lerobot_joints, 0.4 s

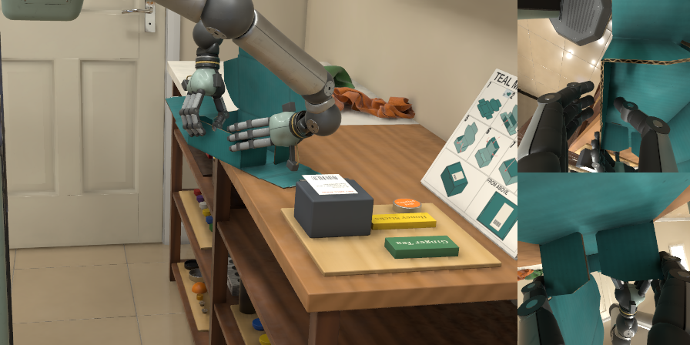R joints 70 26 -111 55 -34 64 -60, 531 -61 942, -35 83 -43, -94 -34 11, 126, tips 0 -90 135, 23 81 142, 0 84 141, -23 80 143. L joints 66 35 -92 109 -63 -13 -1, 412 36 936, -6 -34 -94, 92 35 -19, 29, tips 0 24 144, 23 -23 147, 0 -22 147, -23 -22 147. Torso joints 885. Base. Camera 72 -1895 1489, 23 92 -32, 97 -22 5
{"right_j1.pos": 69.9, "right_j2.pos": 26.2, "right_j3.pos": -111.4, "right_j4.pos": 54.9, "right_j5.pos": -33.8, "right_j6.pos": 64.2, "right_j7.pos": -59.6, "right_grip.pos": 100, "right_thumb_x.pos": 0.0, "right_thumb_y.pos": -90.1, "right_thumb_z.pos": 135.3, "right_index_x.pos": 23.0, "right_index_y.pos": 81.1, "right_index_z.pos": 142.5, "right_middle_x.pos": 0.0, "right_middle_y.pos": 84.2, "right_middle_z.pos": 141.0, "right_ring_x.pos": -23.0, "right_ring_y.pos": 80.4, "right_ring_z.pos": 143.0, "left_j1.pos": 66.3, "left_j2.pos": 34.9, "left_j3.pos": -92.1, "left_j4.pos": 108.7, "left_j5.pos": -62.5, "left_j6.pos": -13.1, "left_j7.pos": -0.8, "left_grip.pos": 23, "left_thumb_x.pos": 0.0, "left_thumb_y.pos": 24.5, "left_thumb_z.pos": 144.4, "left_index_x.pos": 23.0, "left_index_y.pos": -23.0, "left_index_z.pos": 146.7, "left_middle_x.pos": 0.0, "left_middle_y.pos": -22.4, "left_middle_z.pos": 146.7, "left_ring_x.pos": -23.0, "left_ring_y.pos": -22.5, "left_ring_z.pos": 146.6, "t1.pos": 884.7, "forward.pos": 0.0, "left.pos": 0.0, "turn_left.pos": 0.0}

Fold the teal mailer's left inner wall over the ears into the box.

{"right_j1.pos": 69.8, "right_j2.pos": 25.9, "right_j3.pos": -111.4, "right_j4.pos": 54.4, "right_j5.pos": -33.6, "right_j6.pos": 64.4, "right_j7.pos": -59.6, "right_grip.pos": 100, "right_thumb_x.pos": 0.0, "right_thumb_y.pos": -89.6, "right_thumb_z.pos": 135.7, "right_index_x.pos": 23.0, "right_index_y.pos": 81.3, "right_index_z.pos": 142.7, "right_middle_x.pos": 0.0, "right_middle_y.pos": 82.0, "right_middle_z.pos": 142.3, "right_ring_x.pos": -23.0, "right_ring_y.pos": 81.3, "right_ring_z.pos": 142.2, "left_j1.pos": 66.3, "left_j2.pos": 34.9, "left_j3.pos": -92.1, "left_j4.pos": 108.6, "left_j5.pos": -62.5, "left_j6.pos": -13.0, "left_j7.pos": -0.9, "left_grip.pos": 23, "left_thumb_x.pos": 0.0, "left_thumb_y.pos": 24.7, "left_thumb_z.pos": 144.4, "left_index_x.pos": 23.0, "left_index_y.pos": -23.5, "left_index_z.pos": 146.0, "left_middle_x.pos": 0.0, "left_middle_y.pos": -22.2, "left_middle_z.pos": 146.8, "left_ring_x.pos": -23.0, "left_ring_y.pos": -23.0, "left_ring_z.pos": 147.0, "t1.pos": 884.7, "forward.pos": 0.0, "left.pos": -0.1, "turn_left.pos": 0.0}
